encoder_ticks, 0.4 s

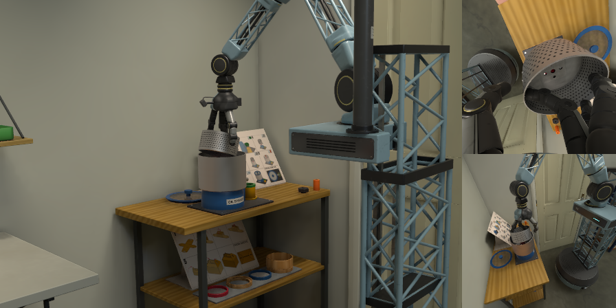R joints 20 31 24 113 -19 40 42, 658 -1 285, 1 0 -100, 90 -44 1, 28, tips 0 -68 175, 30 101 173, 0 -16 160, -30 101 174. Torso joints 639. Camera -914 1640 569, 68 -72 -15, -73 -68 -2
2271,2396,2324,3336,1829,2498,2531,28,0,-68,175,30,101,173,0,-16,160,-30,101,174,639

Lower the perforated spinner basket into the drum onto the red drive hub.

2273,2385,2329,3335,1836,2509,2527,13,0,-68,174,30,109,168,0,-23,154,-30,101,174,639
